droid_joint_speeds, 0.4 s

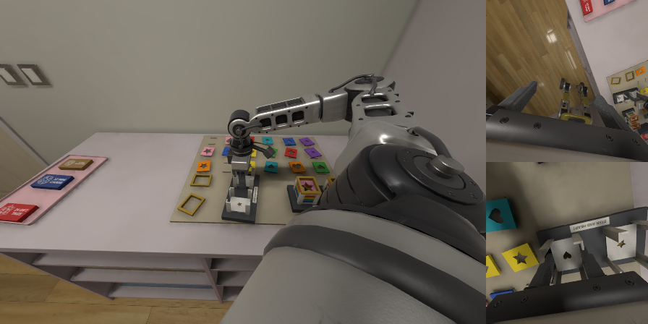R joints 100 80 -116 116 -95 78 5, 346 -369 906, -4 -3 -100, -52 85 0, 50. L joints 143 14 -131 41 -39 115 -161, 481 206 1340, 0 0 -100, 0 -100 0, 110. Torso joints 432. Base. Head -50 40. Camera 95 -65 1315, 49 -59 -64, -77 -64 0

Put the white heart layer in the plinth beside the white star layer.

[-0.02, -0.01, -0.01, -0.01, -0.01, -0.02, 0.00, 0.58, 0.00, 0.00, 0.00, 0.00, 0.00, 0.00, 0.00, 0.00, 0.000, 0.000, 0.000, 0.000, 0.00, 0.00]
